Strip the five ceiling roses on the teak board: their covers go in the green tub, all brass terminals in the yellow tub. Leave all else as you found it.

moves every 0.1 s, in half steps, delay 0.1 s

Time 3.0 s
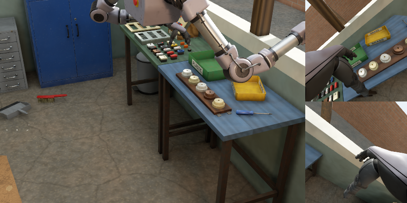C530 R675671598500600500594500535096t515488623i526605624m505606625r484606622l460602603e579652576 L536697751500600500406500465096t515512623i526395624m505394625r484394622l460398603e433643731

hold
B499501498
B497503492
B494505484
B492508475
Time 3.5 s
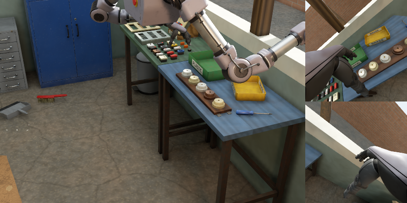C530 R673671594500600500594500533096t515488623i526605624m505606625r484606622l460602603e575652575 L537697751500600500406500467096t515512623i526395624m505394625r484394622l460398603e433643733

B489511468
B486514460
B484517454
B482519447
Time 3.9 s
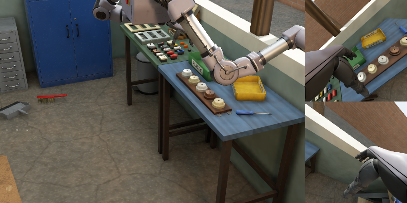C530 R661671581500600500597500524096t515488623i526605624m505606625r484606622l460602603e565652571 L541697750500600500403500476096t515512623i526395624m505394625r484394622l460398603e435643741

B480521441
B478523435
B476525430
B475527426
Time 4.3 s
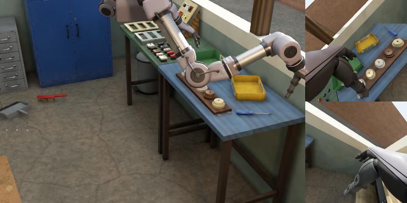C530 R635671558500600500600500506096t515488623i526605624m505606625r484606622l460602603e540652567 L548697746500600500400500494096t515512623i526395624m505394625r484394622l460398603e442643756

B474529422
B474529421
B473530417
B473530418
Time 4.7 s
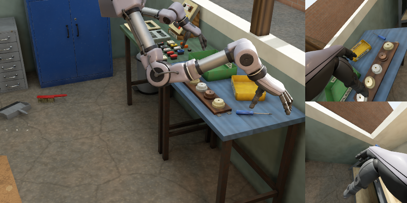C530 R596671537500600500598500482096t515488623i526605624m505606625r484606622l460602603e506652568 L556697740500600500402500518096t515512623i526395624m505394625r484394622l460398603e455643774

B473530417
B473530417
B473529419
B474528422
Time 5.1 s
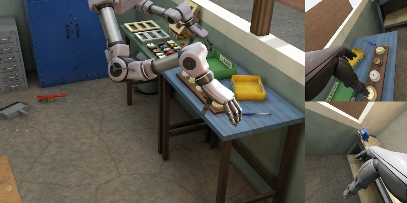C530 R551671525500600500591500458096t515488623i526605624m505606625r484606622l460602603e471652577 L563697732500600500409500542096t515512623i526395624m505394625r484394622l460398603e474643790

B474528423
B476526428
B477525432
B479523436
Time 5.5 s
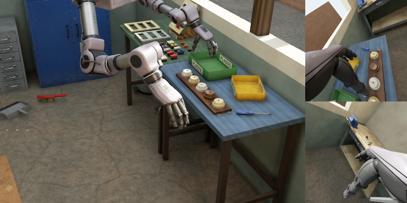C530 R508671525500600500579500439096t515488623i526605624m505606625r484606622l460602603e442652593 L567697723500600500421500561096t515512623i526395624m505394625r484394622l460398603e493643800

B481520443
B483518449
B485516456
B487513463
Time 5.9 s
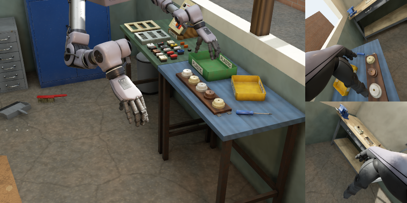C530 R478671530500600500568500426096t515488623i526605624m505606625r484606622l460602603e423652610 L568697716500600500432500574096t515512623i526395624m505394625r484394622l460398603e510643805

B490510471
B492507478
B495504487
B498501495
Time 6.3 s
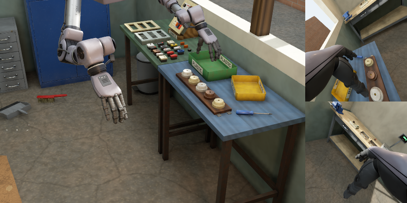C530 R463671535500600500561500421096t515488623i526605624m505606625r484606622l460602603e414652620 L569697713500600500439500579096t515512623i526395624m505394625r484394622l460398603e519643806

hold
hold
hold
hold
hold
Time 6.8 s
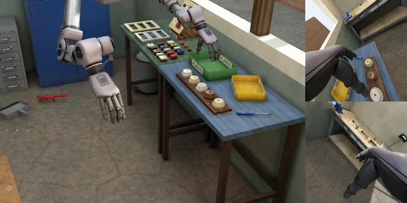C530 R462671535500600500561500421096t515488623i526605624m505606625r484606622l460602603e413652621 L569697713500600500439500579096t515512623i526395624m505394625r484394622l460398603e519643806

hold
Lr501508501l500501501
Lr503538496l504520506
Lr505562470l511551497
Lr504551450l512560470
Lr501525456l507538452
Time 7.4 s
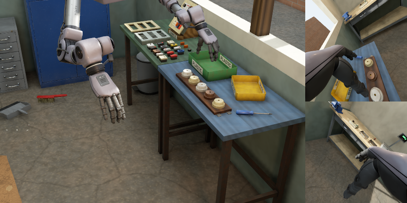C530 R462671535500600500561500421096t515488623i526605624m505606625r484606622l460602603e413652621 L569697713500600500439500579096t515512623i526395624m505394625r489449604l469439606e519643806

Lr500504475l502512465
Lr500500491l500500486
Lr500499496l500500495
L505508493500522500500t500497501i500503501m500503500l500499497
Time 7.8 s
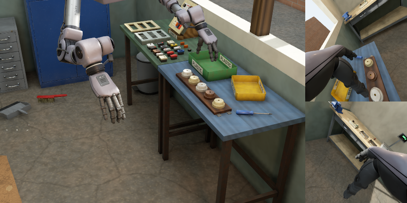C530 R462671535500600500561500421096t515488623i526605624m505606625r484606622l460602603e413652621 L569697713500600500439500579096t515512623i526395624m505394625r489460567l473463562e519643806

L511524482500564500500t500493501i499507501m500507500r500500499l500499498
L521536472500590500500t500491501i499509501m500510500
L526544467500592500500t500490500i499509500m500511500
L527550460500590500500t500490500i499509500m500510500
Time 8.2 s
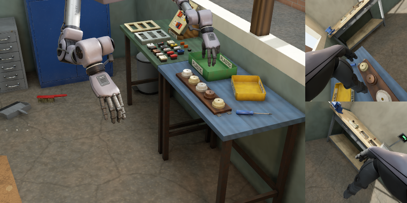C530 R463671535500600500561500421096t515488623i526605624m505606625r484606622l460602603e414652621 L572703708501600501482499598086t515504624i525404626m505403625r489460566l473462560e534638806

L529558452500588502500t500489500i499510500m500510500
L532562445500588502500t500493500i499510500m500510500
L532564441498594502500t500494500i500503500m500505500
L532564443498600500500t500495500i500503500m500504500
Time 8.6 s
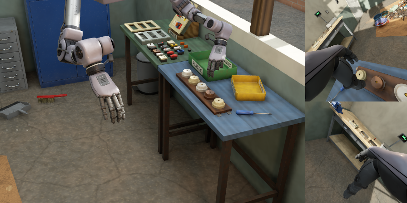C530 R462671535500600500561500421096t515488623i526605624m505606625r484606622l460602603e414653621 L579718697500600501554499584061t515492624i524416626m505416625r489460566l473462560e542657775

L526552452500602500500t500487499i500505499m500506499r500500499l500500499
L520542464502606500500t499500500i500500499m500501500r500499500
L515532473502606500500t500497500i500502500m500501500r500499500
L512526477502600500500t500504500i500499500m500498500r500500501
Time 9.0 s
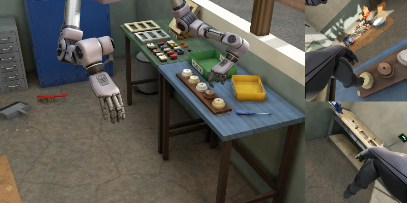C530 R462671535500600500561500421096t515488623i526605624m505606625r484606622l460602603e414653621 L583727689500600499595501532052t515486624i524418625m505419625r489460566l473462559e546662745

L510524480504578499500t500502500m500499500r500501500l500500501
L511522482504548497500
L509516492504522497500
L504506499
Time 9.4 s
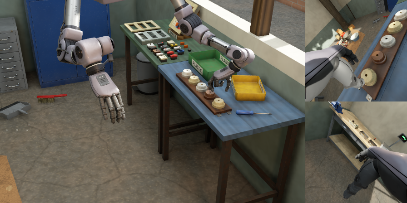C530 R462671535500600500561500421096t515488623i526605624m505606625r484606622l460602603e413652621 L586732684499600499599501483055t515488624i524418625m505418625r489460566l473462560e548657719

L502502502
hold
hold
hold
R500510500e500510500 L500510500e498510502
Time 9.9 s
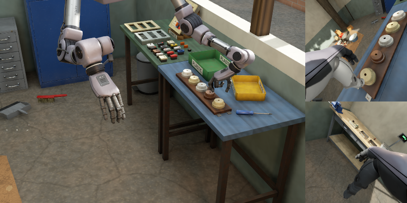C530 R462671535500600500561500421096t515488623i526605624m505606625r484606622l460602603e413652621 L586732685500600500598500482055t515488624i524418625m505418625r489460566l473462560e548656717

R500524500e500524500 L500524500e498526502
R500538502e500538500 L500536500e498538502
R500538500e500538500 L500538500e500540502
R500528500e500530500 L500528500e500530502
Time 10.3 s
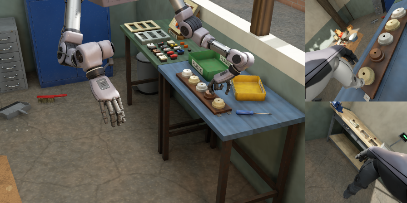C530 R462676535500600500561500421096t515488623i526605624m505606625r484606622l460602603e413657621 L586737685500600500598500483055t515488624i524418625m505418625r489460566l473462560e548661717

L500512500
hold
hold
hold
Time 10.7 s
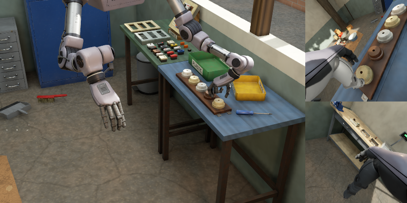C530 R462679535500600500561500421096t515488623i526605624m505606625r484606622l460602603e413661621 L586740685500600500598500483055t515488624i524418625m505418625r489460566l473462560e548665717

hold
hold
L500504498500502500500
L500510498498504500500
L502512498498506500500
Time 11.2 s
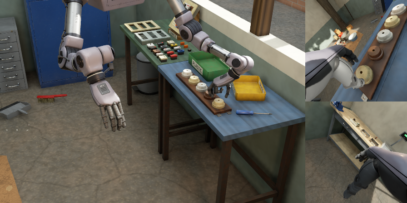C530 R462679535500600500561500421096t515488623i526605624m505606625r484606622l460602603e413661621 L586741685500600501598500482055t515488624i524418625m505418625r489460566l473462560e548665717

L502510500500506500500
L500510500
L498512500500504498500
L500510500
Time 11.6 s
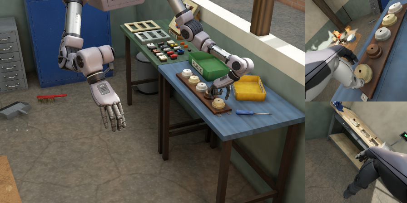C530 R462679535500600500561500421096t515488623i526605624m505606625r484606622l460602603e413661621 L586743684500600500598500479055t515488624i524418625m505418625r489460566l473462560e549663714

L500510500
L502510500
L500510500
L500512500
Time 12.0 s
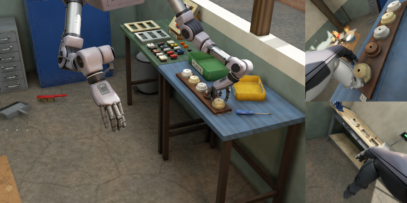C530 R462679535500600500561500421096t515488623i526605624m505606625r484606622l460602603e413661621 L586746684500600500597499477055t515488624i524418625m505418625r489460566l473462560e549662713

L500512500
L500510500
L500510500
L500510500
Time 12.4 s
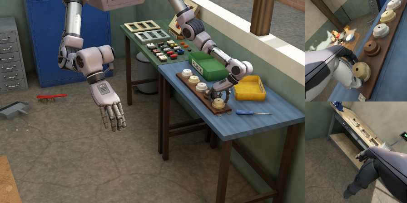C530 R462679535500600500561500421096t515488623i526605624m505606625r484606622l460602603e413661621 L586748684501600500597499477055t515488624i524418625m505418625r489460566l473462560e550661710

L500510500
L502510498
L500510500
L500498500
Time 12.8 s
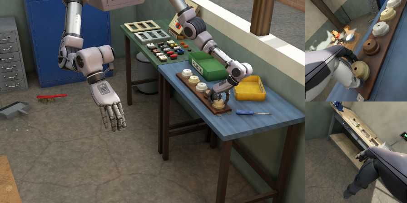C530 R462679535500600500561500421096t515488623i526605624m505606625r484606622l460602603e413661621 L586750684500600500597500477056t515489624i524417625m505418625r489460566l473462560e552657707

hold
Li500502500m500502500
Lm500501500
hold
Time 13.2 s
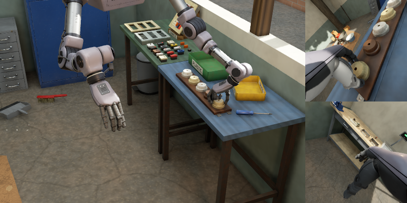C530 R462679535500600500561500421096t515488623i526605624m505606625r484606622l460602603e413661621 L586750684500600500597499477056t515489624i524417625m505418625r489460566l473462560e552658708

Li500502500
Lt501496500
L500496500t501492500i500504501m500504500r500499499l500500498
L500492500r500499498
Lt500493500i500504500m500504500l500500498
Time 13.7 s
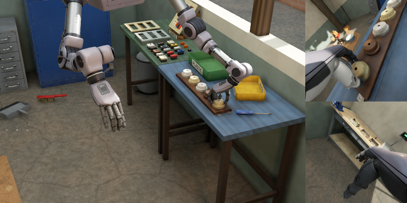C530 R462679535500600500561500421096t515488623i526605624m505606625r484606622l460602603e413661621 L586749684500600500597499477052t515486624i524419625m505418625r489460566l473462559e551659709

Lt500492499i500505499m500505499r500500498l500500498
Lt501490499i500505499m500506499r500500498
Lt501489499i500505500m500507499r500500498
Lt501488498i500505499m500508498l500499499
L500500500500486500500t501486498i500506499r500500499
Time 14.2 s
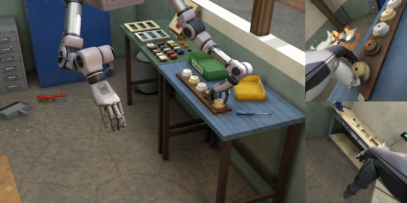C530 R462679535500600500561500421096t515488623i526605624m505606625r484606622l460602603e413661621 L586749684500600499597499477047t515483625i523423625m505420625r489459562l473462556e551660709

L502500500500444500500t501485497i499507499m500509498r500500499
L502500500500406500500t502484497m500510498l500500499
L500500502498392500500t505483497i499508499m500511498r500499499
L500500500498386500500t507482497i499509499r500499499l500500499
